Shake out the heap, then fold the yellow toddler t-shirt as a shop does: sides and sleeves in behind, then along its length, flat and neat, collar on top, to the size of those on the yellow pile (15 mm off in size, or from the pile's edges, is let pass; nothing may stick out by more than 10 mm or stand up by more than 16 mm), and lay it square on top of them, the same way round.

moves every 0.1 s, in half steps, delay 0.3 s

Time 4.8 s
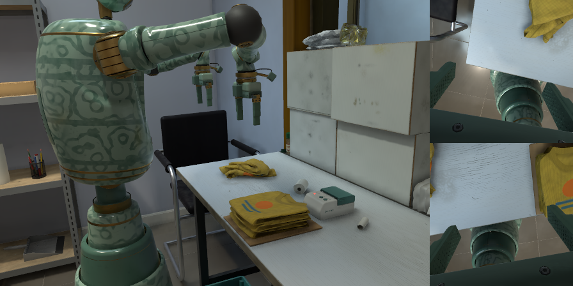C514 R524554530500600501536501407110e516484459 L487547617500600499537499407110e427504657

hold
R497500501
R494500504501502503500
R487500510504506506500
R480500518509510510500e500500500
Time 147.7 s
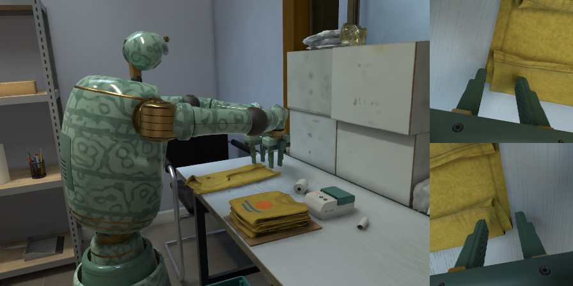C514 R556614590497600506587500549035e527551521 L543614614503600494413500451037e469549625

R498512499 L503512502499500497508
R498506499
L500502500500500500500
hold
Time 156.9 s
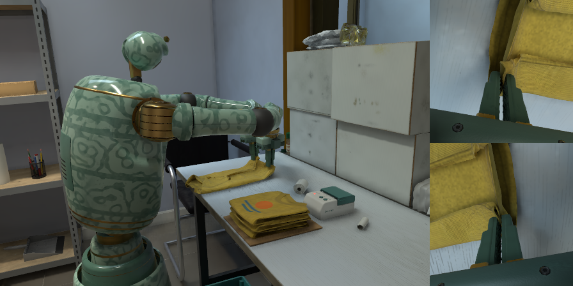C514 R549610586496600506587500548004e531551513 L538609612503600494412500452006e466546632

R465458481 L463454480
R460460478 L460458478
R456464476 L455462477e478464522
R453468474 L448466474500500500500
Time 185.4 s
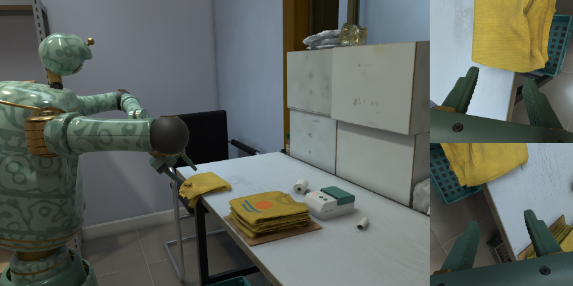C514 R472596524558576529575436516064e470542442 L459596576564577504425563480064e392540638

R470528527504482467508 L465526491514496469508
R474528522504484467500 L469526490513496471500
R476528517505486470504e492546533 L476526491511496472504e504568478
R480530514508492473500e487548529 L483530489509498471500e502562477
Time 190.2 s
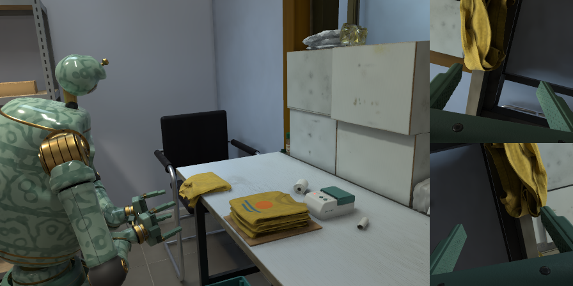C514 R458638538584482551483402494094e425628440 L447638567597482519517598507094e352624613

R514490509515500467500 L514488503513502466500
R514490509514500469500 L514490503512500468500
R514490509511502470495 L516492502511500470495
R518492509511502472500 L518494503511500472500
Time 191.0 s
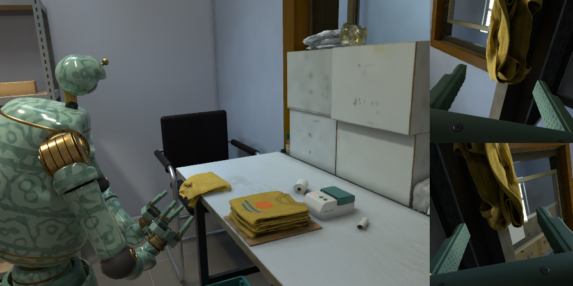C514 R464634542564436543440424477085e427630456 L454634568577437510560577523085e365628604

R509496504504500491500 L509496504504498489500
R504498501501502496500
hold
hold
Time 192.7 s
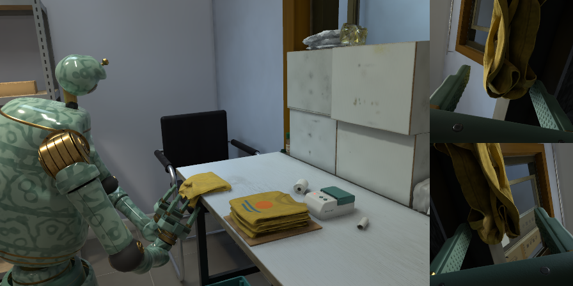C514 R469626544555427540431433473078e431628461 L463626572566425506571565527076e376627601

R498492499 L489492496
R498490499499500502496 L491492496500500500496e498496510
R500486500 L496490499
R500484500499498502496 L500484500500500500496
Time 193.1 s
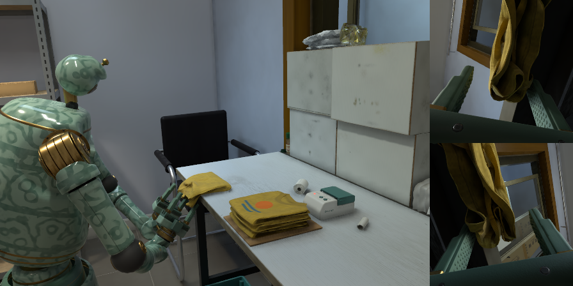C514 R469624544557429540432431474067e433627459 L462624571566425506571565527068e374627603

R500484500499498502500 L500482500
R502484501499500502496 L500482500500500500496
R502488501 L500484500
R500490500 L500488500
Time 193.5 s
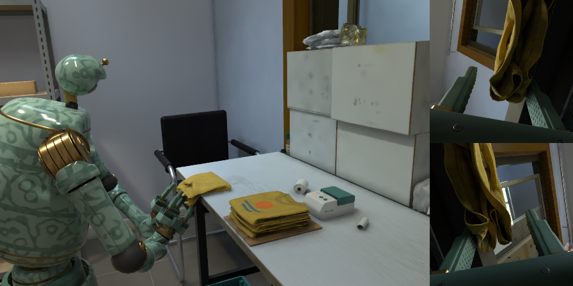C514 R469621544558430541434430474059e434627457 L461622571566425506571565527060e374626605

hold
hold
hold
hold
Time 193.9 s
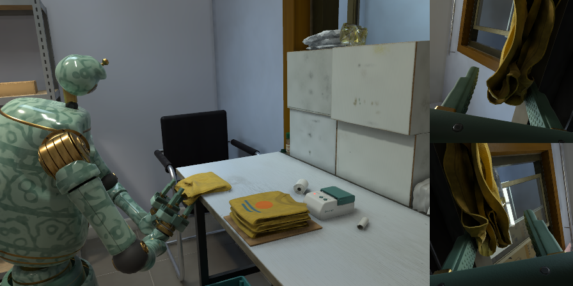C514 R469619544559430541434429474055e435626456 L461619571566425506571565527056e374626607

hold
R502496501498500506500 L498500499503500493500
R503494499495500513500 L497502501505500487500
R503492497492500514500 L497502501506500485500
R503492499493500512497 L496502499506500485497
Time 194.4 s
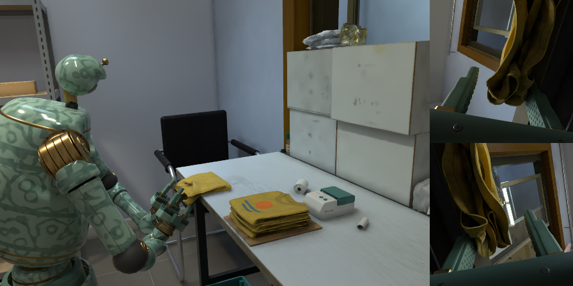C514 R469619544559431541435429474055e435626456 L461619571565425506571564528056e374626607

R504492500495500513500 L496502499506500483500
R503494499495500513496 L498502499506500485493
R503498499496500509500 L500502500
R502502501499500504494 L502500501500500496493
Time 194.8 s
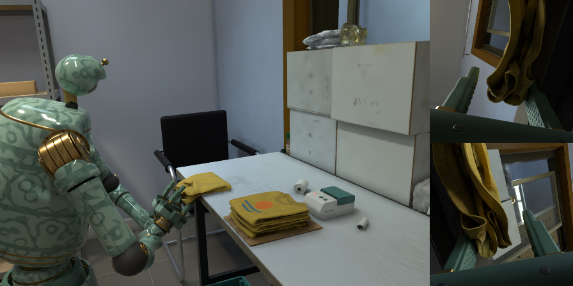C514 R470617544566439544442421478052e436625452 L460620571557418503578555530053e376626603

R502502501 L504500501501500498495
R503504499501500498495 L506502502500500500495
R503504499 L504504501
R502504501500500500494 L504502501500500500494
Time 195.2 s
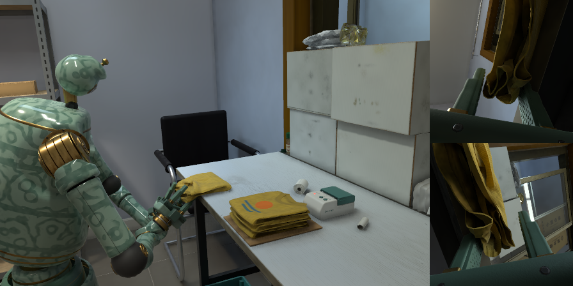C514 R471617544569444546447418480042e436625450 L460620571551414501581549531041e379627600

R502504501 L504502501
R502504501500500500495 L504502501500500500495
R504502500 L504502501
R504502500500500500492 L504500501500500500494
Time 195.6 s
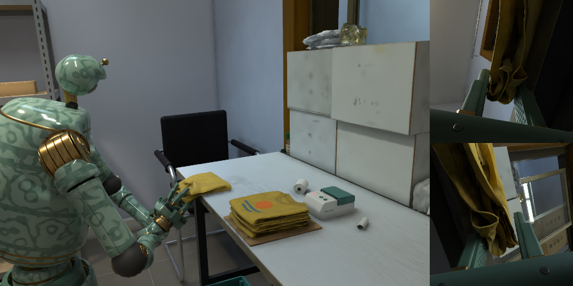C514 R472618544569444546447418480032e436625450 L462621572552414501581549531030e380627599

R502504501 L504502501
R502504501500500500495 L504502501500498500495
R503504499 L504502501
R503504499500500500495 L504502501500500500495
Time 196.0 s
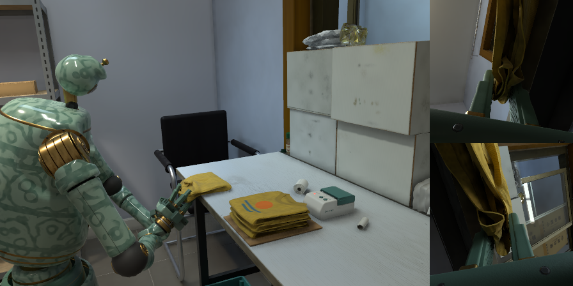C514 R472619544569444546447418480019e436625451 L463622572552414501581549531019e381627598

R502504501 L504502501
R502502501 L504502501
R502502501
hold
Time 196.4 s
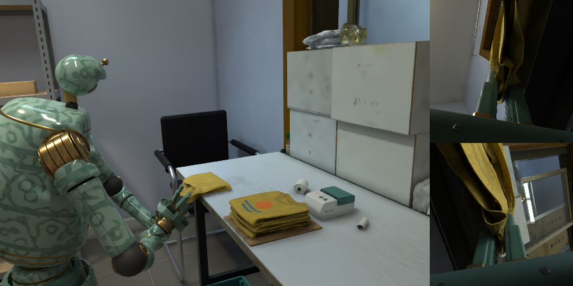C514 R473621544569444546446418480009e436625451 L464622572552414501581549531010e382627597

L500498500
R498498499500500500495 L500498500500500500495
R498498499500500500495 L500498500500500500495
hold
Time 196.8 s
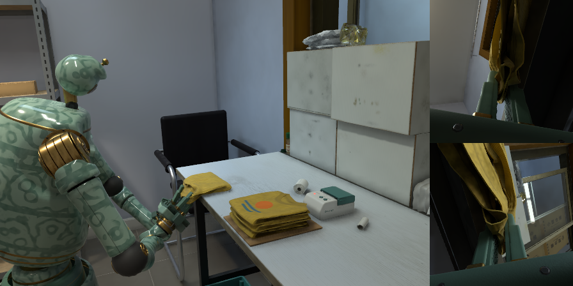C514 R473621544569444546446418480009e436625452 L464623572552414501581549531010e382627597

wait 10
L498498499499500502500
R500498500499500502500 L498498499498500506500
R498496499498500506500 L497494501496500511500
R496494499497500507500 L497492501494500515500
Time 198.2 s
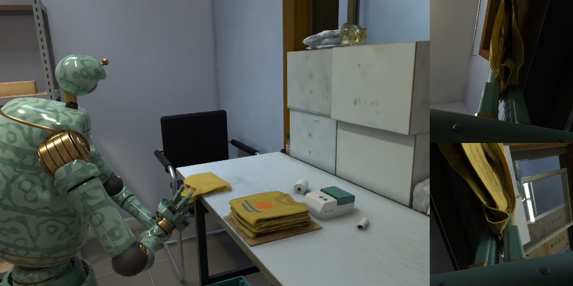C514 R473621544569444546446418480007e436625452 L464622572552414501581549531007e382627597

R496494499497500507500 L496492499493500519500
R498494499496500509500 L496490499491500522500
R497492497496500511500 L498488499491500524500
R497492497495500513500 L496488499489500528500
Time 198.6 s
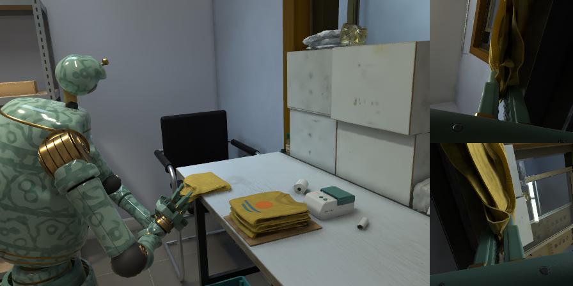C514 R473620544571447546450416481007e436625450 L464621572559420504576558529007e379626601

R496492499495500513500 L496488499489500530500
R496490499495500513500 L496486499488500532500
R496490499495500513500 L498486499488500532500
R496490499495500513500 L496486499488500532500e479488526
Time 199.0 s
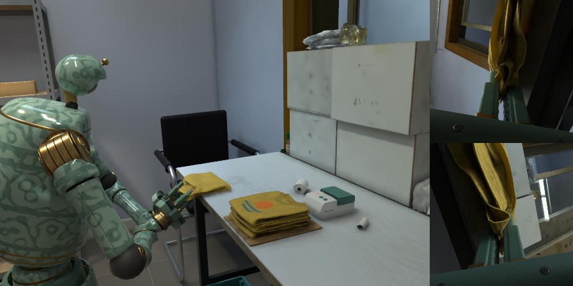C514 R473619544576455548458411484007e436625448 L463619572574433510563574524007e373625608

R496488499495500513500 L496486499488500532500
R498486499494500515500 L498486499488500532500
R498486499495500513500 L500486500489500530500
R499488497495500513500 L500486500489500528500
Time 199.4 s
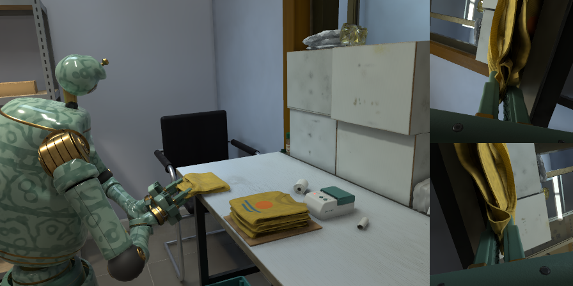C514 R472617544579464549465407487007e435624445 L463617572586451515546587518007e367623614

R500486500493500519500e503498497 L499484502490500526500
R502484501490500526500e504498500 L502482501487500527500
R504480501489500530500e501500503 L504478501487500529500
R504476500488500532500e498502510 L504476501488500532500
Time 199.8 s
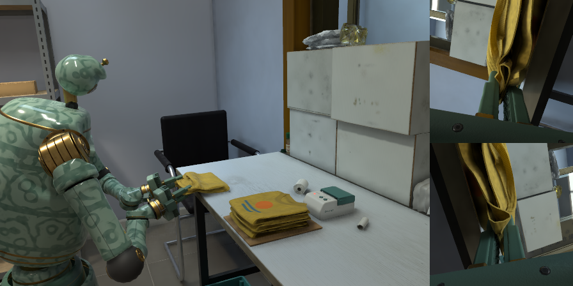C514 R472615543583476551477403491007e435624444 L463614572595476518523597509007e363622617

R502472501488502532500e497506518 L502474501487500534500
R502472501488500532500 L502474501487498534500
R502474501488500532500 L502476501488500532500
R502474501489500530500 L502478501489500530500
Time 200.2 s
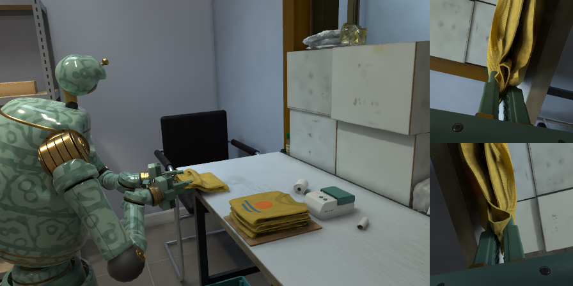C514 R473610544586500551499400500006e436624444 L464609572598499519501600500007e363621617

R501478503491500524500 L500480500490500526500e535508477
R502480501492500521500 L500482500491500522500
R500484500496500516500 L500486500494500517500
R500490500496500511500 L500492500496500509500
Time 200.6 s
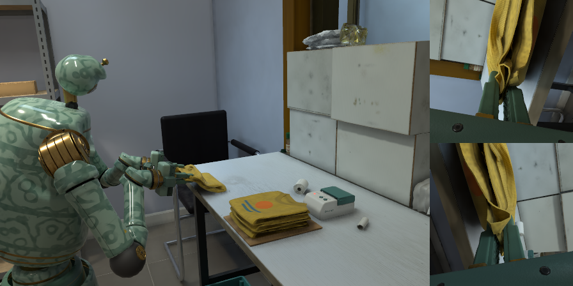C514 R474605544583523550522403509006e435626451 L464604572596523519478597491007e369623613

L498496499499500504500
hold
hold
hold
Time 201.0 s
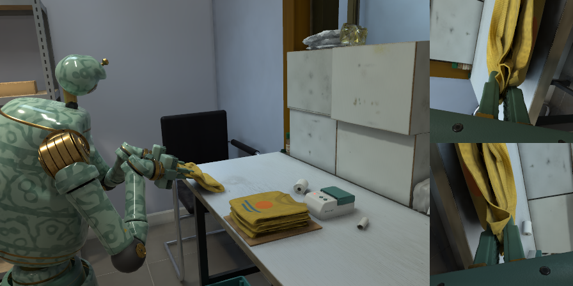C514 R474602544580534550532406513006e433627459 L464602572593533517468594488007e374624609

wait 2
L500498500
Le507496505
Le519478529
L499500497499500502500e533458553
R498498499 Le539446562
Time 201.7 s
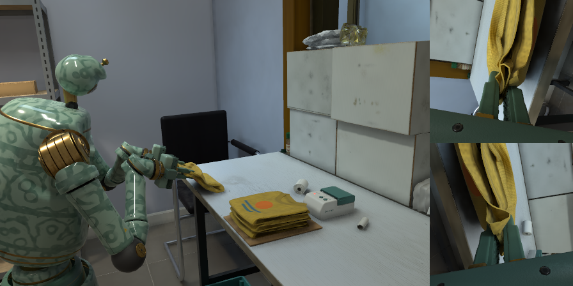C514 R474602544580534549532406513006e433627459 L464601572593533517468594487007e374624609

Le538442557
Le538440551
L500500500e538438547
Le540436541
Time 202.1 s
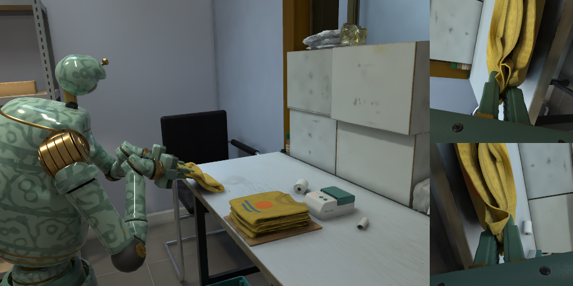C514 R474602544580534549532406513006e433627459 L464601572593534517468594487007e380617618

Le540434537
L498500499e538432529
Le538430525
Re507498498 Le536434518
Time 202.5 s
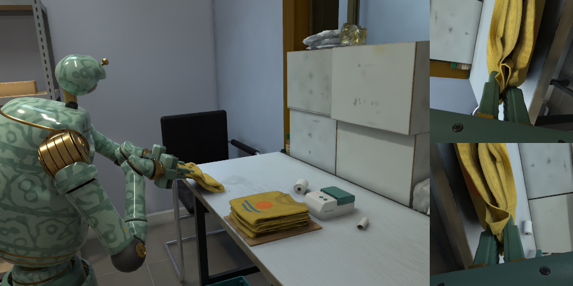C514 R474602544580534549532406513006e433627459 L464601572593533518468594487007e388603628

Re536482490
Re566464484
R498500499499500502500e577452484
Re575446488
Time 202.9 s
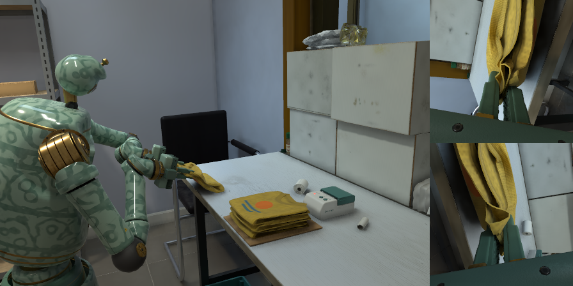C514 R474602544580534550532406513006e434627459 L464601572593533518469594488007e396589633

Re572440491
R499500502e567436493
Re563434498
R498500499e559432501
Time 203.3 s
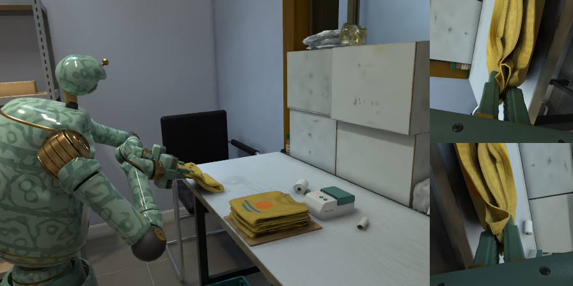C514 R474602544580533549532406512006e448618456 L464601572593534518468594488007e397588633

R498502499e554430505 L500500500
R498500499499500504500e550424510
R498500499e546420513
Re536430514 L498498499499500502500
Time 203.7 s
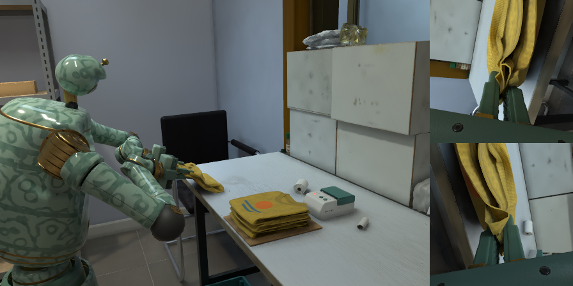C514 R474602544581533549531406512006e462603455 L464602572592534518468594488007e397588633

R500496500498500506500 L500496500498500506500
R502490501496500511500 L502490501496500509500
R504484501494500515500 L504486501494500515500e511478504
R506480502492500521500 L506480502492500521500e515470506
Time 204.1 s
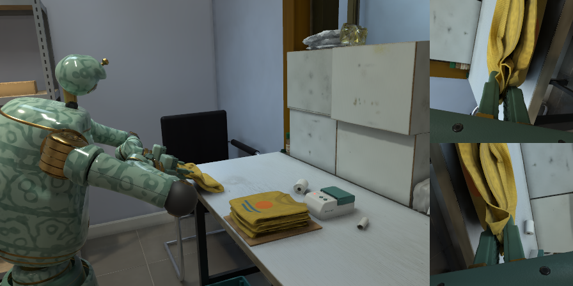C514 R474602544580534549532406513006e471588458 L464601572592535517467594487007e397588633

R507476503491500524500 L507476503491500524500e518464505
R507472503489500528500e515460506 L507474503491500529500
R507470503488500532500 L509470504490500532500
R507468503487500534500 L507468503487500534500
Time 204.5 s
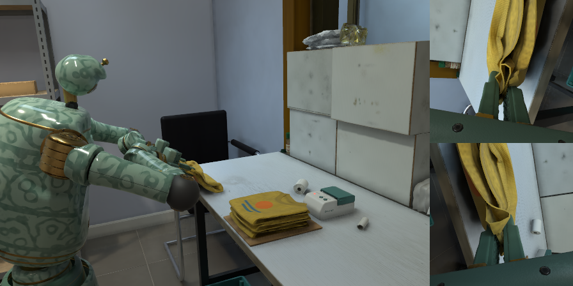C514 R475599545575546547544412517006e473584458 L465598573587547515456588483007e399584634

R507466503487500534500 L507468503487500534500
R507464503488500532500 L506468502487500534500
R506466502489500530500 L506468502488500532500e512438502
R506468502489500530500 L506468502489500530500
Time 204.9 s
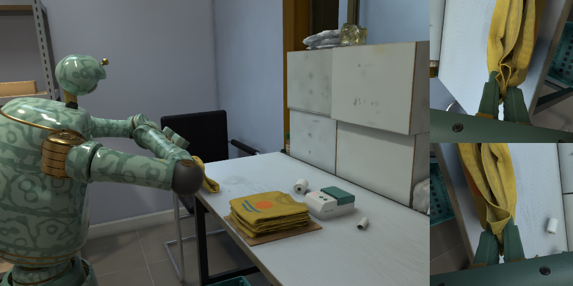C514 R477592545562566542563426524006e476575460 L467592574574567511437574476007e403574635

R506468502489500530500 L505468504489500530500
R506468502489500530500 L503468503489500530500
R506466502489500530500 L504468501489500530500
R506466502489500528500 L506466502489500530500
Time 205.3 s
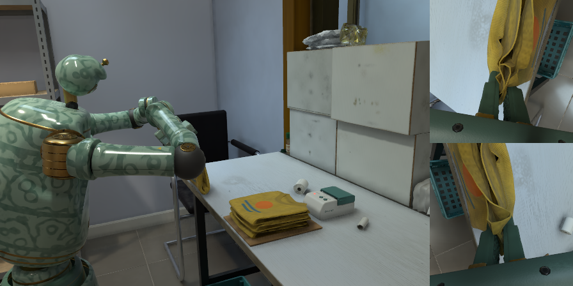C514 R479585546545582535578445529006e478564462 L469585574557582504422555470007e406561635

R506466502489500528500 L506466502489500530500
R504466501489500530500 L502468501489500528500
R502468501489500530500 L500470500491500529500
R500468500490500526500 L500468500490500526500
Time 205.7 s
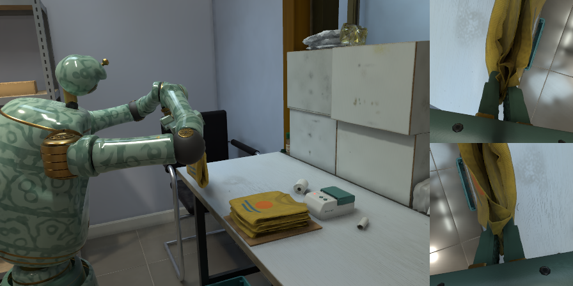C514 R480578547526593528588466533006e478555464 L470577575537593496412533466007e409552633

R500468500492500521500 L500468500492500521500
R498468499494500515500 L498470499494500517500
R498470499495500513500 L498470499494500515500
R498474499495500513500 L498474499495500513500
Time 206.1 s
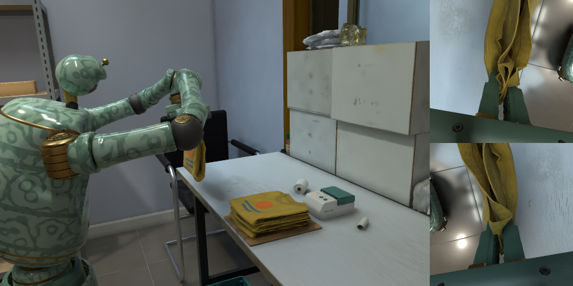C514 R481571547506598520593487535006e477547468 L471571575518598489408513464007e412544629

R500480500496500509500 L498482499496500509500
R498486499498500506500 L500486500498500506500
R498494499499500504500
hold
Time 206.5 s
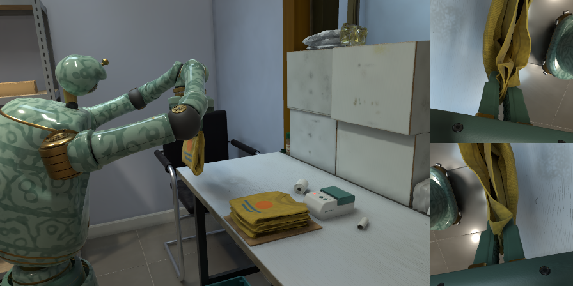C514 R481566547496599517593498535006e476540471 L470565575508598484407501464007e413538626

hold
hold
hold
hold
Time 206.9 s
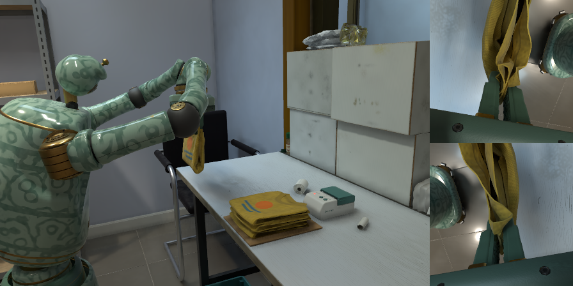C514 R481565547494599516593500536006e475539472 L471564575506599484407500464007e413537625

R496498499 L496500500
hold
hold
hold
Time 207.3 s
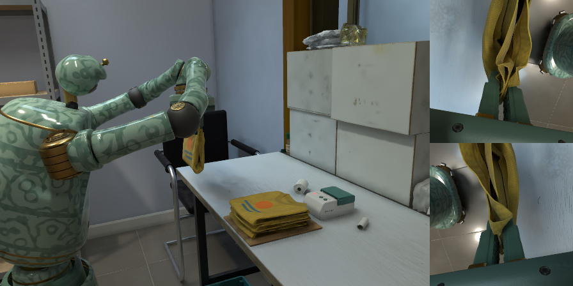C514 R481565547494599516593500536006e475539472 L470564575506599484407500464007e413537625

hold
hold
hold
hold
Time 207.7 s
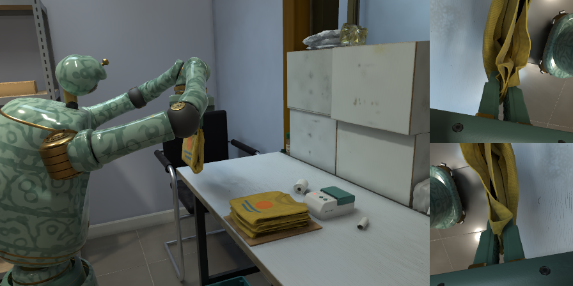C514 R481565547494599516593500535006e475539472 L470564575506599484407500464007e413537625

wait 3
R498500499
Re499506502 L498500499499500502500e501502496
R500500500 Le499502497
Re494498498 L499500497e497496497
R498502499e493496497 Le495494496
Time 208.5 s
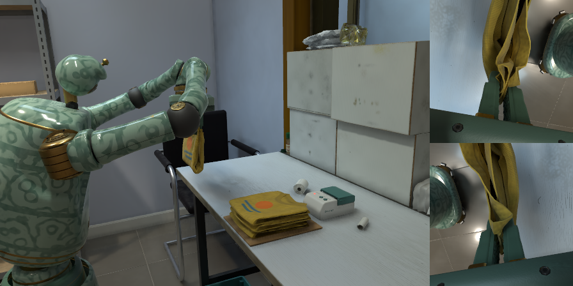C514 R481565547494599516593500536006e475539472 L470564575506599484407500464007e413537625

Re491494496 Le493492495
Re491492496 L498500499e491490495
Re488492498 Le491490495
Re486490497 Le490490494
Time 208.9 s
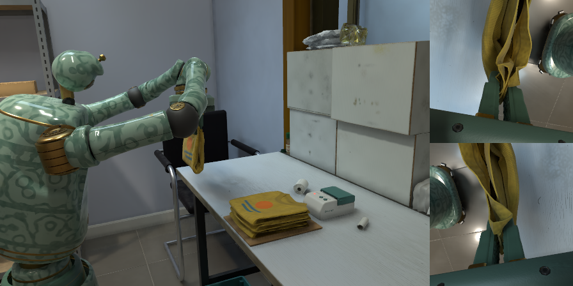C514 R481565547494599516594500535006e474539472 L470564575505599484407499464007e413536624

Re486490497 Le490488492
Re486490497 Le490488494
R500500500e485490499 Le490488494
Re485490499 Le488488491
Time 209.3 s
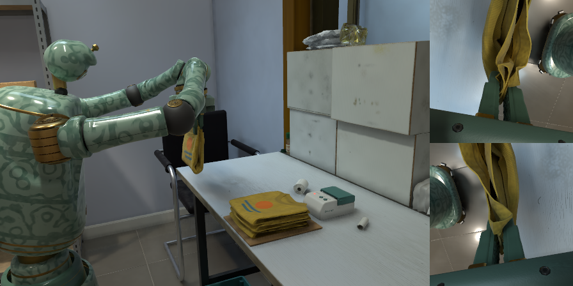C514 R481565547494599516593500535006e472537471 L470564575505599484407499464007e411534623

R500496500e484488498 L498498499e488486491
Re484486498 Le488486491
Re484486498 L498498499e488486491
Re484488498 L498498499e488486491
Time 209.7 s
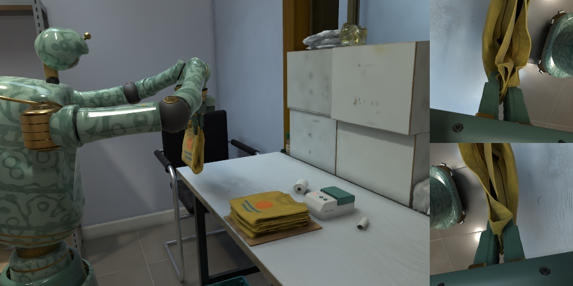C514 R481565547494599516593500536006e469534471 L470564575505599484407499464007e408531621

R498498499e485488499 Le490486492
Re488490498 L498498499e492488493
Re492492499 L498496499e493492495
R500496500 Le494494498
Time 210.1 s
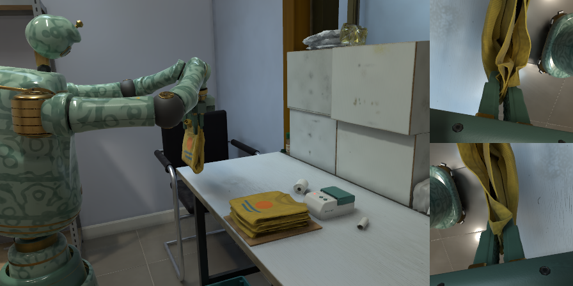C514 R481565547494599516593500536006e465531471 L470564575505599484407499464007e406528619

hold
R498496499
hold
hold
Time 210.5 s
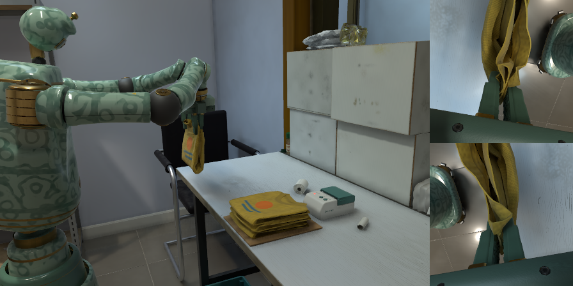C514 R481565547494599516593500536006e463529471 L470564575505599484407499464007e405526618

hold
hold
hold
hold
hold
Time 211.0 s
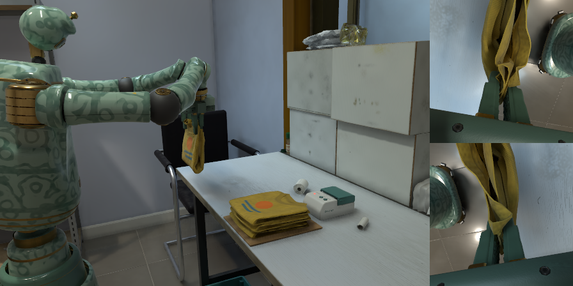C514 R481565547494599516593500536006e463529471 L470564575505599484407499464007e405526618

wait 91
R494498498 L494498498
R488498493 L487498495
R476496489 L476498489
R467496485 L468496483
R458496480 L460496482
R453496478 L452494480500500500500
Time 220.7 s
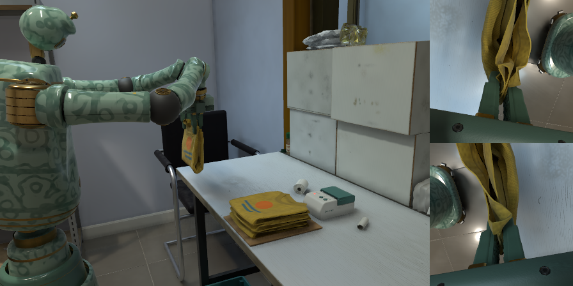C514 R480565547494599516593500536006e463529470 L469564574505599484407499464007e404526619

R443494474 L443494474
R439494470 L438494472
R433494468 L432492470
R429494467 L429492467
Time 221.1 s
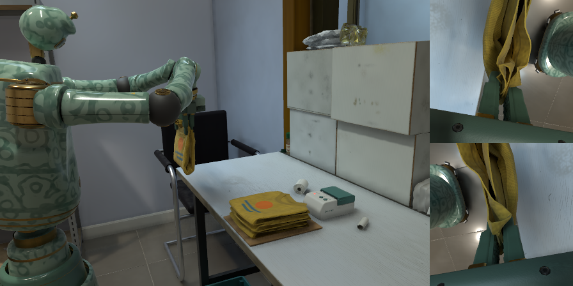C514 R472564543494599516594500535006e464529465 L461563571506599484407500464007e401525622

R427494466e500496472 L427492466
R426492465 L426494465
R424492464 L426492465500500500500e490492509
R424494464 L426492465
